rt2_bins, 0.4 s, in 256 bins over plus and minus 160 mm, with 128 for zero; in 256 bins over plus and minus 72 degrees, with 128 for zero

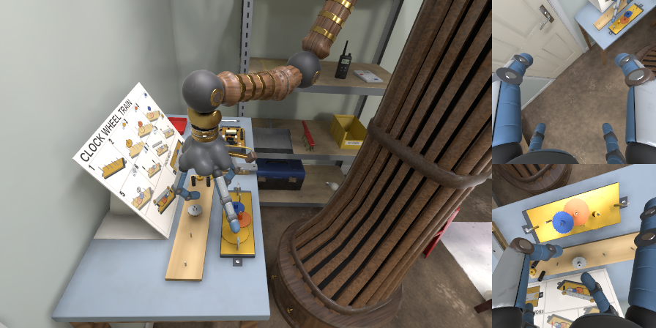R 622 -28 98, 0 -1 -100, 98 20 0, 56, tips 0 -42 175, 146 0 158, 0 33 164, -146 0 157. L 426 566 582, 49 -16 -86, -27 -96 2, 195, tips 0 110 179, 110 0 179, 0 -110 179, -110 0 179. Camera 720 447 575, -31 -73 -61, -94 35 6

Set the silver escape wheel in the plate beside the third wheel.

0 140 125 125 128 128 122 216 128 137 122 128 128 128 128 123 128 128 128 128 128 128 128 128 128 128 0 128 128 128 128 128 128 128 128 128 128 128 128
